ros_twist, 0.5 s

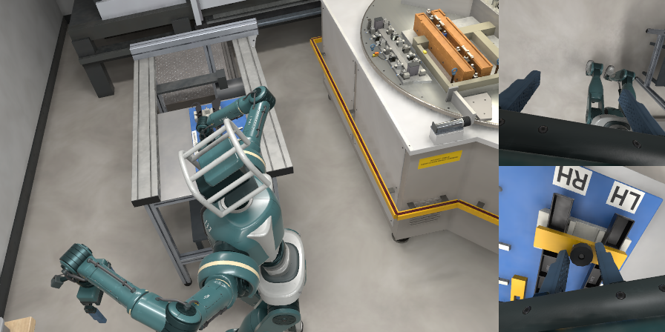R 246 -551 77, -1 0 -100, 71 70 -1, 37. L 366 316 447, 0 0 -100, 0 -100 0, 110. Base. Camera -219 858 1560, 15 -67 -73, -99 -7 -14

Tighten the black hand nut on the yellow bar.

right_twist: {linear: {x: 0.000, y: 0.000, z: 0.000}, angular: {x: -0.01, y: -0.01, z: -0.14}}
right_gripper: {position: 0.015}
left_twist: {linear: {x: 0.000, y: 0.000, z: 0.000}, angular: {x: 0.00, y: 0.00, z: 0.00}}
left_gripper: {position: 0.110}
cmd_vel: {linear: {x: 0.000, y: 0.000}, angular: {z: 0.000}}
